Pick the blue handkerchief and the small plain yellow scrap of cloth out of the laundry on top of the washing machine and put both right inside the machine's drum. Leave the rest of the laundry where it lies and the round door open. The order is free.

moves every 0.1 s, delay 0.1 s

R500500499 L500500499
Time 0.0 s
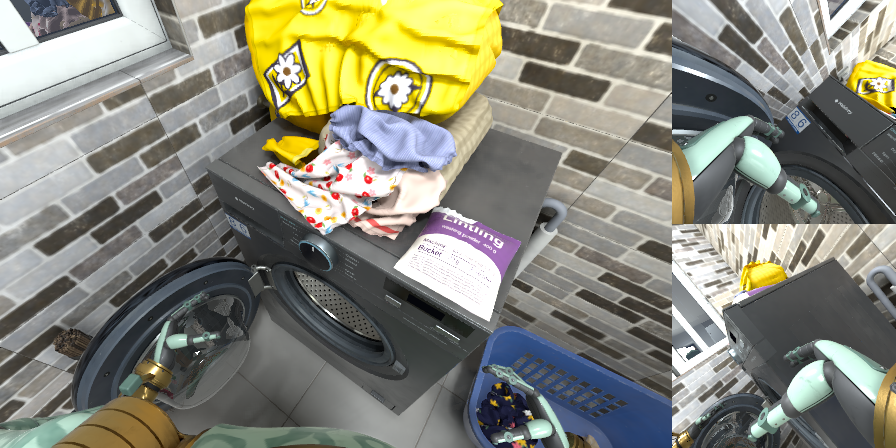C551 R566643275401496514515487598081t513490603i518589604m503590605e595600237 L437646313585500553552490415081t513510603i518411604m503411605e406597252

Lm500501500
Li498500500m500516499
Li496500500m500537488
Li496500500m501546468
Li497500500m502534463
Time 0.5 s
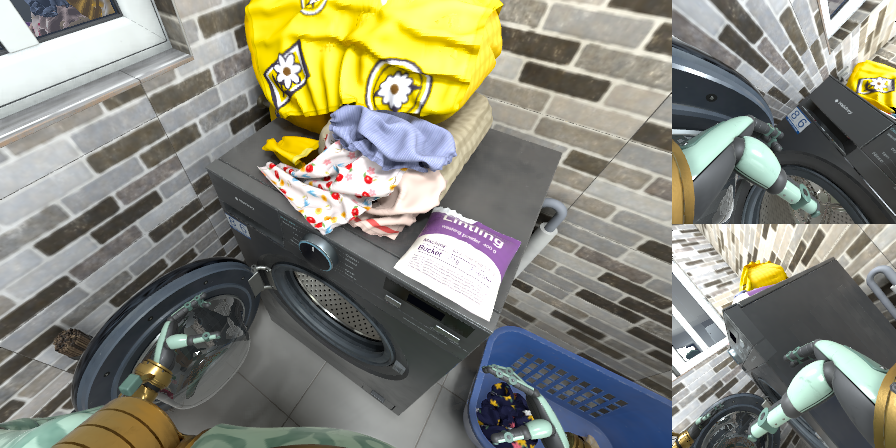C551 R566643275401496514515487598081t513490603i518589604m503590605e595600237 L437646313585500553552489415073t513510603i515411604m503439599e406597252

hold
hold
Lm500501494
Lt500499500
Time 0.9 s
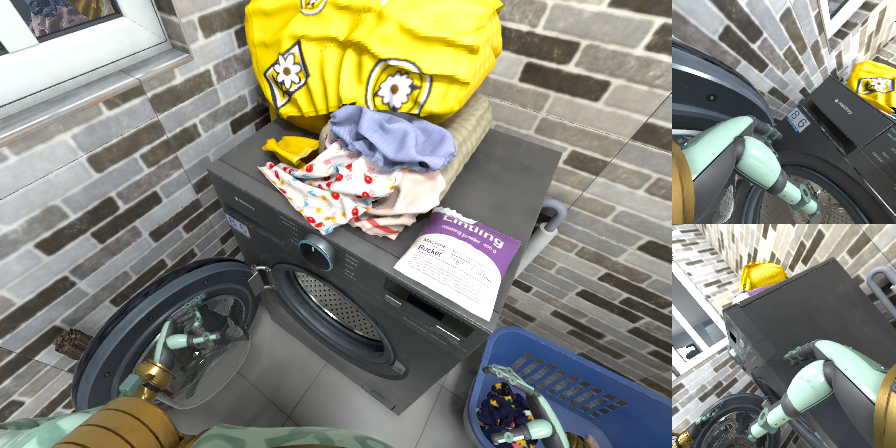C551 R566643275401496514515487598081t513490603i518589604m503590605e595600237 L437646313585500553552489415061t513510603i513411604m505463567e406597252

L501497501500501501500i500501501m500500497
L503494504500502503500t500485503i500515503m500500498
L507488509501505506500t500497501i500503501m500500499
L510481514501508509500i500499499
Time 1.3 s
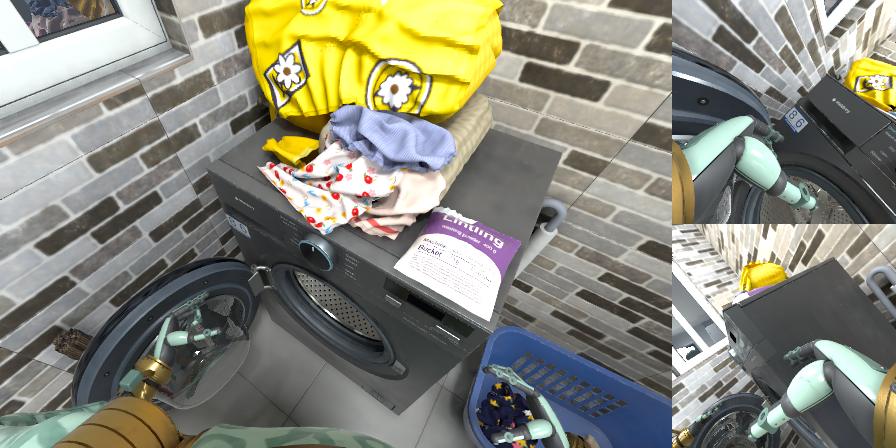C551 R566643275401496514515487598081t513490603i518589604m503590605e595600237 L437645314586502551551490415054t513507604i513417606m505463562e405595254

L512475518501510511500
L514472520501512512500
L515471520502512512500
L515470520502512512500
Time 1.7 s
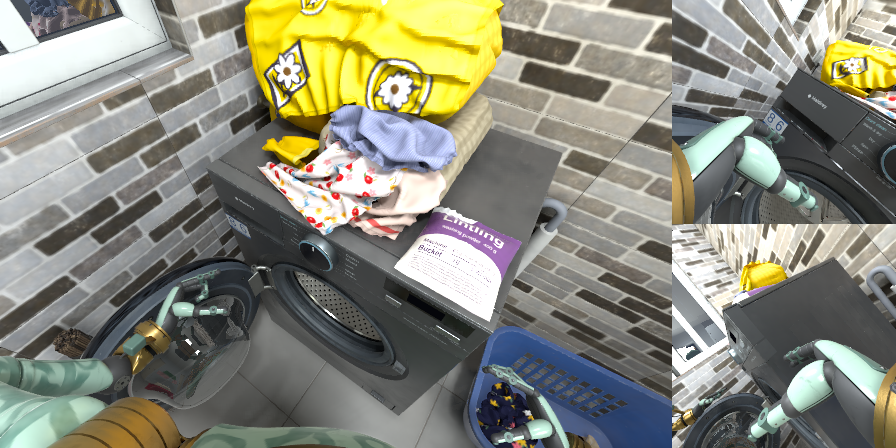C551 R566643275401496514515487598081t513490603i518589604m503590605e595600237 L443634322592518536537500407052t513506604i513419606m505463562e403581265

L514468520502512513500
L513467520503511513500
L512463520504511513500
L511460520503511513500e526456511
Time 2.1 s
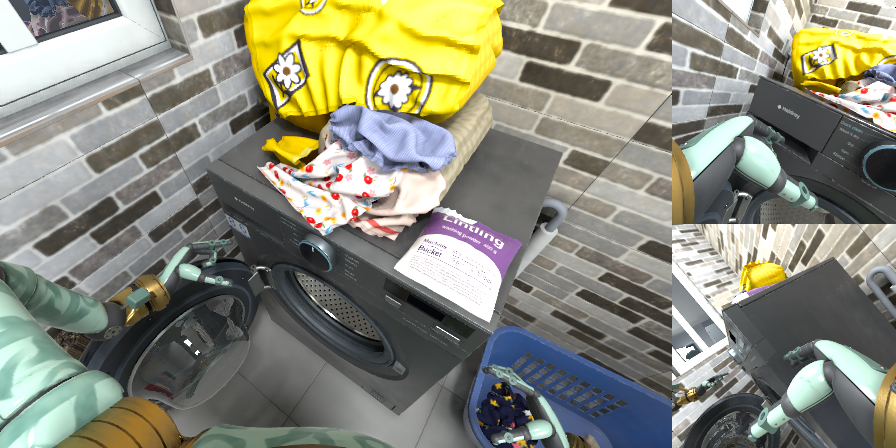C551 R566643275401496514515487598081t513490603i518589604m503590605e595600236 L449621331591536520519508402053t513506604i513419606m505463562e412561284

L509457520502509513500e527456503
L505453519501506513500
L502452519500501512500
L499452519499497511500
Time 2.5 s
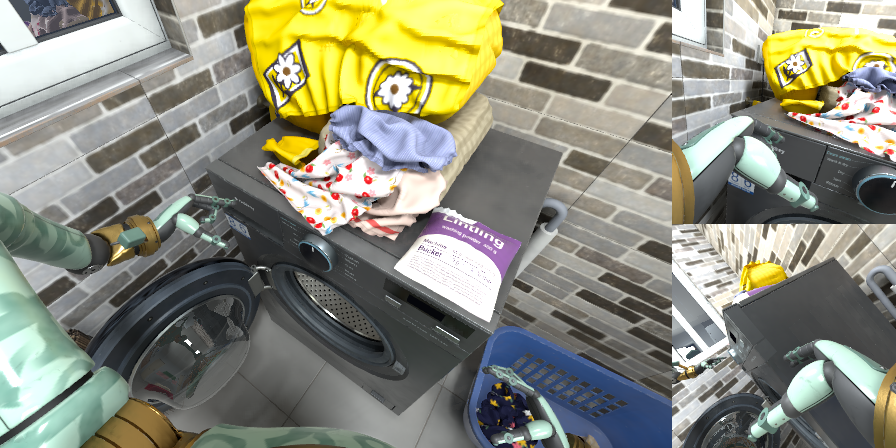C551 R566643275401496514515487598081t513490603i518589604m503590605e595600236 L451602340584554511505512401053t513506604i513419606m505463562e425540286

L503459525498495508500
L511470534498495506500
L519483541499496503500
L523493544500496501500
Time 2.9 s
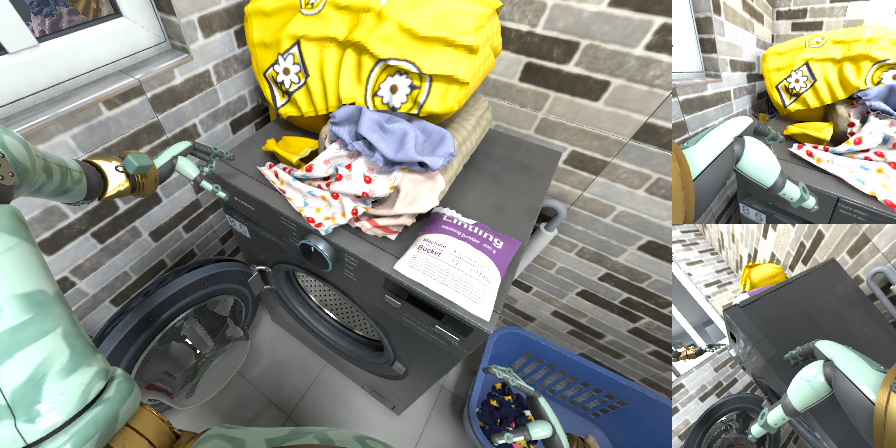C551 R566643275401496514515487598081t513490603i518589604m503590605e595600237 L453587351576563513509510401053t513506604i513419606m505463562e439529285

L524499543
L524503539501498499500
L519505530
L513504519501499498500
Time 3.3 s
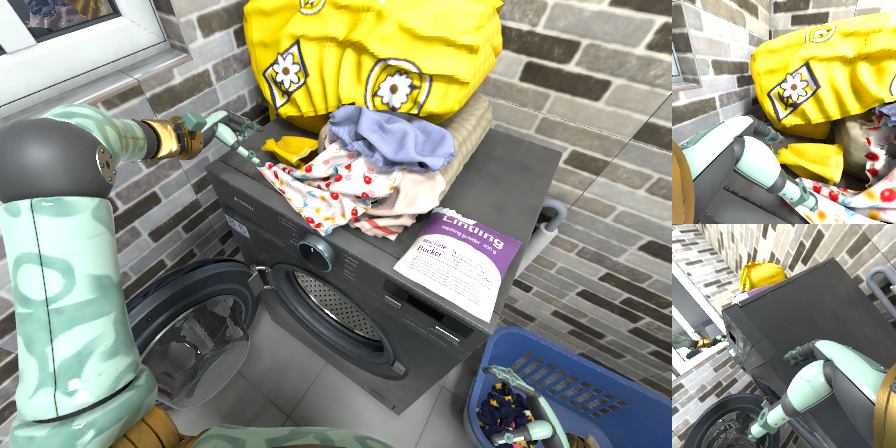C551 R566644274401496514515487598081t513490603i518589604m503590605e594600236 L465586371575564516513509401053t513506604i513419606m505463562e448536294

L506502509
L501501502
hold
hold
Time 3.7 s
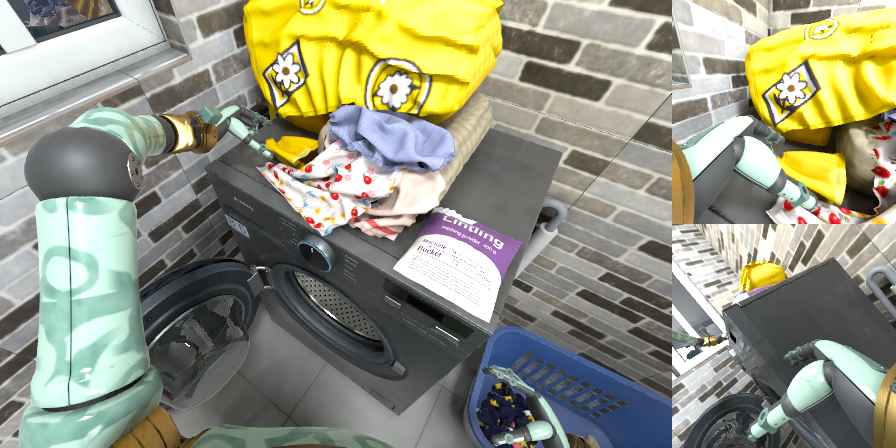C551 R565643274401496514515487598081t513490603i518589604m503590605e595600236 L467586375576563517513510401053t513506604i513419606m505463562e450540298

L499501499
Lt500499500
L501503500t500495500i500500499
L504507502t500495500i500500499
L508513506499500500500t500496500i500499499
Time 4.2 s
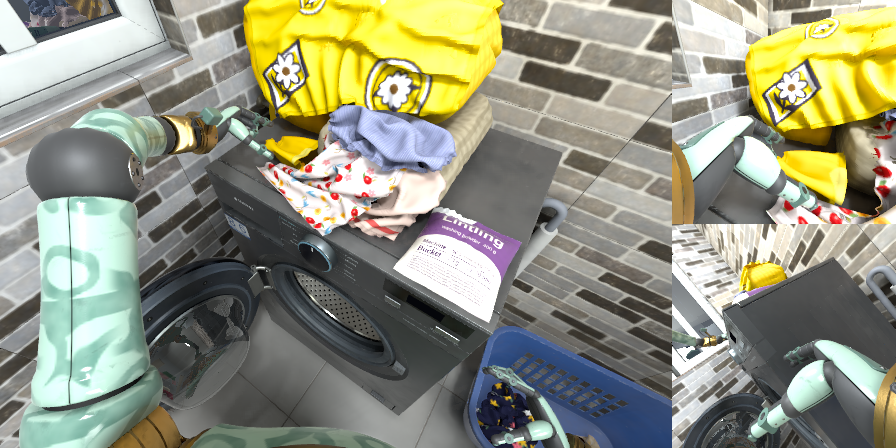C551 R566644274401496514515487598081t513490603i518589604m503590605e594600236 L467587376576563517514510401052t513505605i513419606m505463562e450540298

L510519508499501501500t500496500
L509521507t500496500i500497498
L507518505t500496500i500494498
L504514503499500500500t500496500i500492498
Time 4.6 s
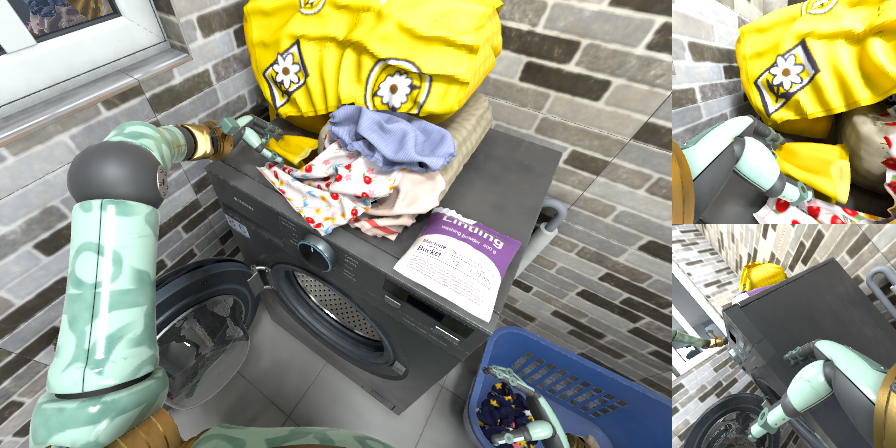C551 R565644274401496514515487598081t513490603i518589604m503590605e594600236 L471595379575564515512509401043t513499605i513422607m505463562e452547302

L503511501t500496500
L502508499t500496500
Lt500496500
hold
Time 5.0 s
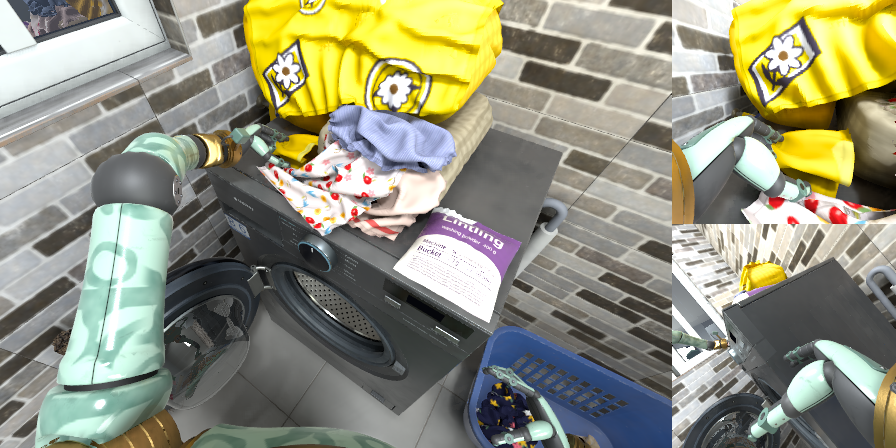C551 R565644274401496514515487598081t513490603i518589604m503590605e594600236 L473600381575564514512508401042t513494605i513416606m505463562e452551304

L499500499t500497500
hold
hold
Lt500498500
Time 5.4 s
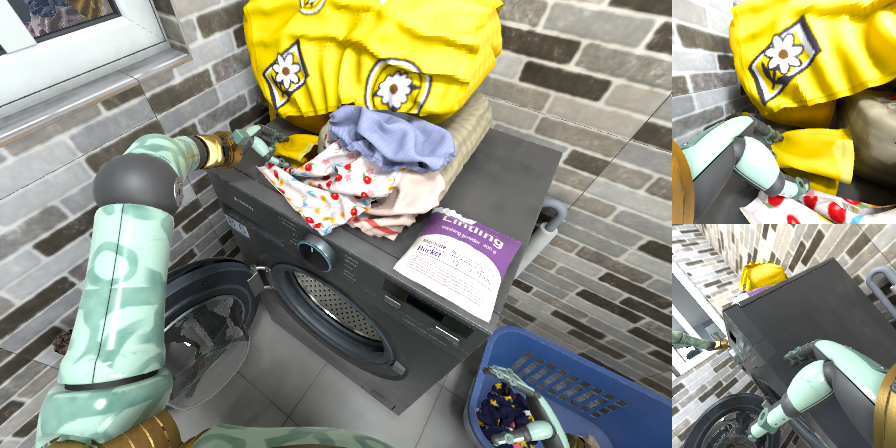C551 R565644274401496514515487598081t513490603i518589604m503590605e594600236 L473600381575564515512508401039t513491605i513416605m505463562e452551304

hold
Lt500498500i500504501
Lt500488499i500515503m500500498
Lt501478496i501526502m500500497
Lt501477494i501525499
Lt501483495i501518496m500500497
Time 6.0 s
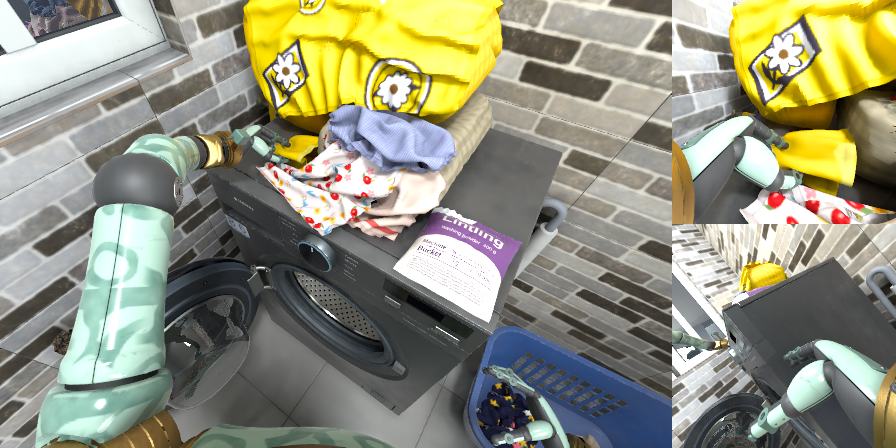C551 R565644274401496514515487598081t513490603i518589604m503590605e594600236 L473600381575564515512508401012t514475603i514437608m505463560e452551304

Lt502471491i503528486
Li503521488m500500497
Li502516491
Lm500500497
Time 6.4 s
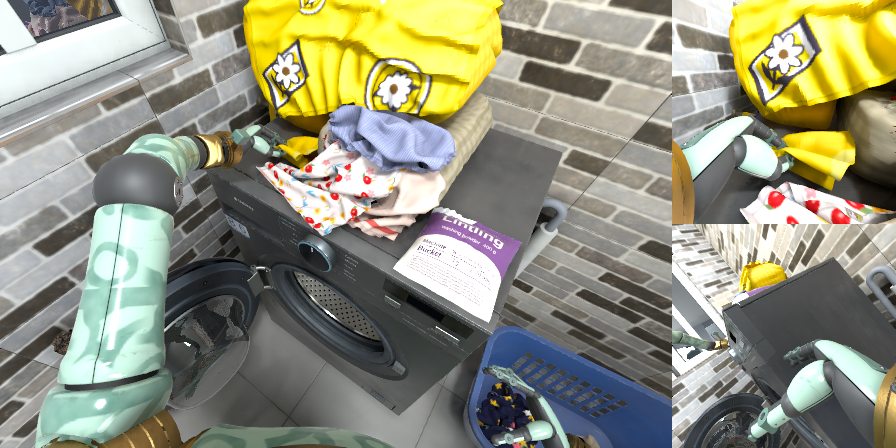C551 R565644274401496514515487598081t513490603i518589604m503590605e594600236 L473600381575564515512508401000t514457600i514447605m505463557e452551304

Li502522490
Lm500500498
Li498522490m500499498
Lt504486493i504523490
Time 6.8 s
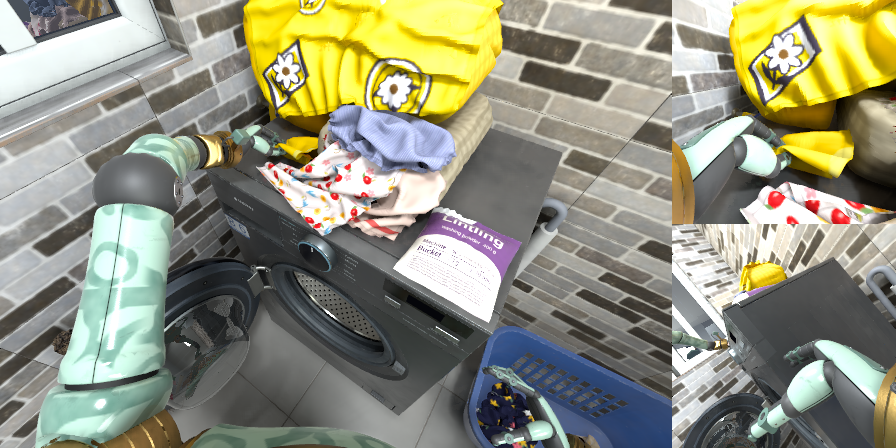C551 R565644274401496514515487598081t513490603i518589604m503590605e594600236 L473600381575564515512508401000t512455600i513446605m505463554e452551304

hold
hold
Lt504486492
L499496498
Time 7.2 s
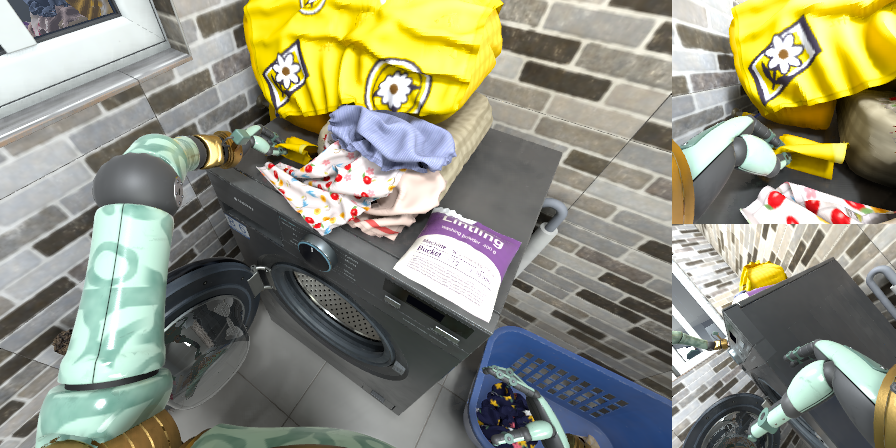C551 R565644274401496514515487598081t513490603i518589604m503590605e594600236 L473600381575564515512508401000t511455600i512445605m505462553e452551304

L498490497
L497483495
L495478492
L491475488499500499500
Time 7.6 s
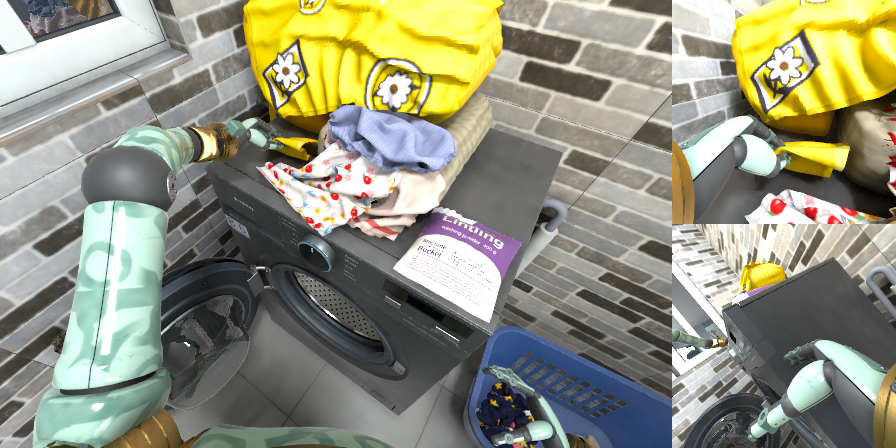C551 R565644274401496514515487598081t513490603i518589604m503590605e594600236 L472594380575564515512508401000t511455600i513445605m505462553e452548302

L487473483
L487477484
L490485487500500499500e493489491
L494492492
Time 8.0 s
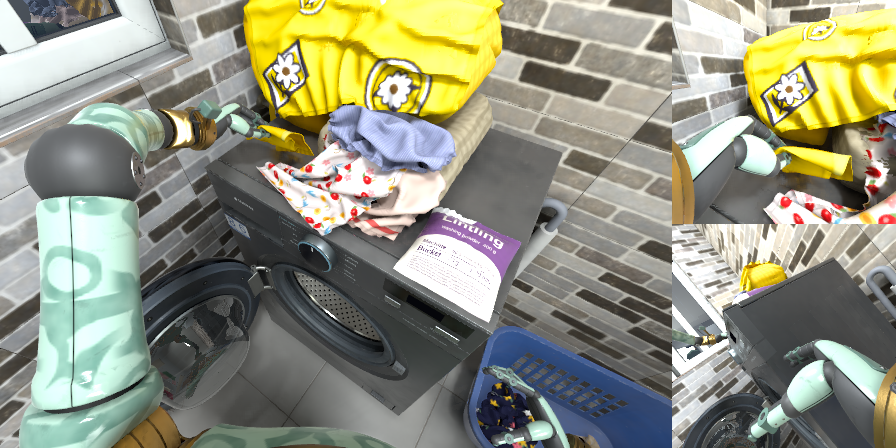C551 R565643274401496514515487598081t513490603i518589604m503590605e594600236 L467584374576564514513507401000t511455600i513445605m505462553e451539297

L497497497
hold
hold
hold
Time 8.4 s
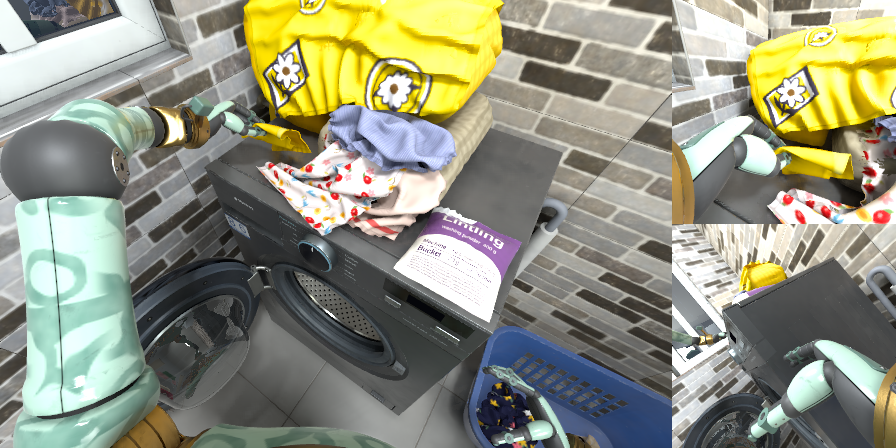C551 R566643274401496514515487598081t513490603i518589604m503590605e595600236 L466583373576563514513507401000t511455600i513445605m505462553e449537296

hold
hold
L499500497
hold
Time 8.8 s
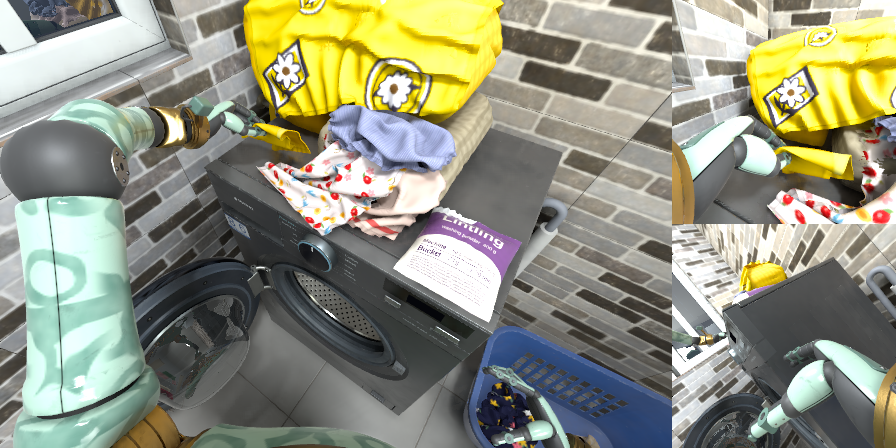C551 R566643274401496514515487598081t513490603i518589604m503590605e595600236 L466583373576563514513507401000t512455600i513445605m505462553e449537296

hold
hold
hold
hold
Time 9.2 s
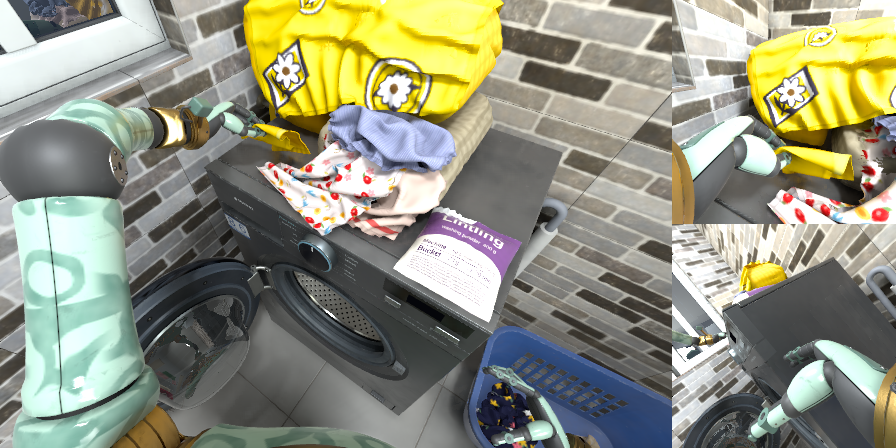C551 R566643274401496514515487598081t513490603i518589604m503590605e595600236 L466583372576563514513507401000t512455600i513445605m505462553e449537295

L499498492499501500500
L497497484499502500500
L495495472499503500500
L494494461498505500500
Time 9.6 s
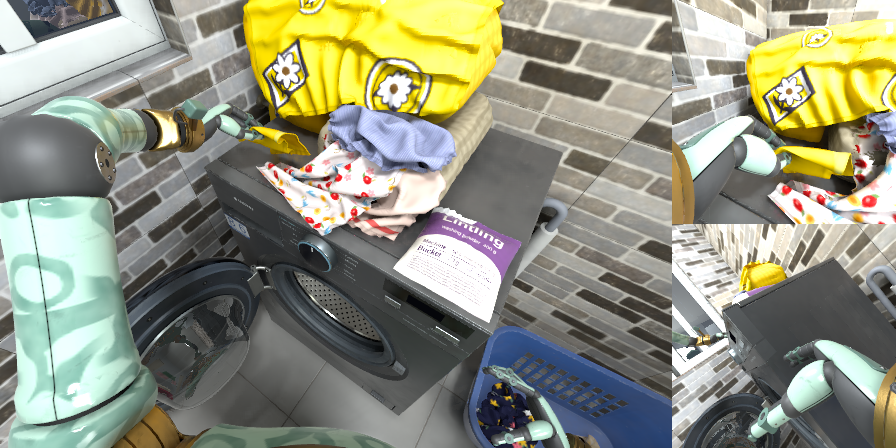C551 R565643274401496514515487598081t513490603i518589604m503590605e595600236 L466582369576563513511506401000t512455600i513445605m505462553e449534293

L493496454497506500500
L493499450496506501500
L495505450496506501500
L498513452497505501500e502490486
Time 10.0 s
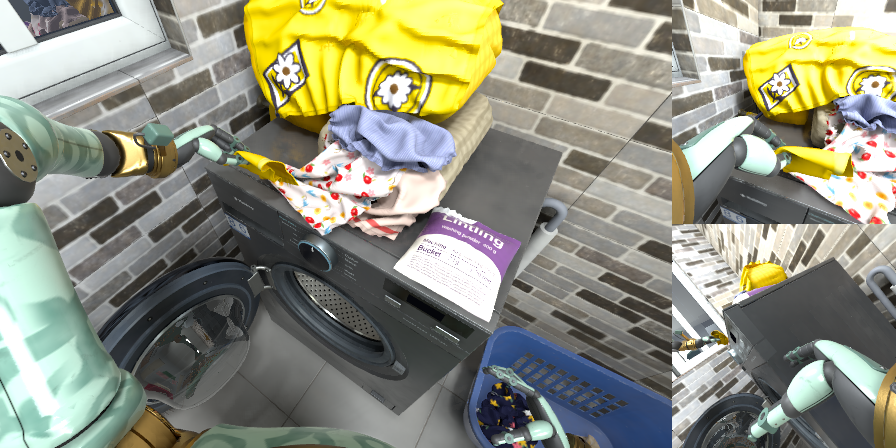C551 R566643274401496514515487598081t513490603i518589604m503590605e595600236 L463581348577564504504502400000t512455600i513445605m505462553e447525283

L501524458497504501500i504524489e509497499
L504534466e505504508
L507543476499499500500
L509547482499497500500
